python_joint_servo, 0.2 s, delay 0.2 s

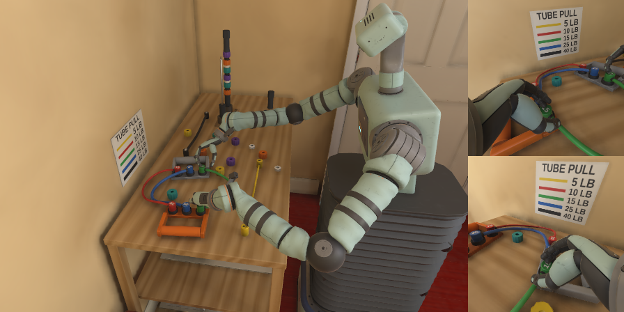R joints 59 26 -34 70 70 -55 56, 657 -30 61, -5 62 -78, 100 8 0, 31, tips 13 17 104, 18 61 105, 6 61 103. L joints 41 49 -29 94 69 -51 65, 604 184 60, 7 -61 -79, -100 -8 -3, 30, tips 12 -17 104, 18 -61 106, 5 -60 103. Torso joints 180. Base. Camera 362 967 773, 15 -82 -55, -98 -17 -1
right.servo_j([1.026, 0.459, -0.596, 1.229, 1.213, -0.959, 0.982])
right.gripper.move(0.031)
right.move_thumb(0.013, 0.017, 0.104)
right.move_index(0.018, 0.061, 0.105)
right.move_middle(0.006, 0.061, 0.103)
left.servo_j([0.713, 0.853, -0.504, 1.641, 1.211, -0.893, 1.129])
left.gripper.move(0.030)
left.move_thumb(0.012, -0.017, 0.104)
left.move_index(0.018, -0.061, 0.106)
left.move_middle(0.005, -0.060, 0.103)
torso.move(0.180)
base.move(0.000, 0.000, 0.000)

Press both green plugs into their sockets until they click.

right.servo_j([1.031, 0.443, -0.603, 1.185, 1.222, -0.954, 0.959])
right.move_index(0.018, 0.062, 0.105)
right.move_middle(0.001, 0.062, 0.108)
left.servo_j([0.719, 0.839, -0.518, 1.608, 1.219, -0.891, 1.112])
left.gripper.move(0.031)
left.move_thumb(0.013, -0.017, 0.104)
left.move_index(0.017, -0.061, 0.106)
left.move_middle(0.002, -0.062, 0.108)
torso.move(0.178)
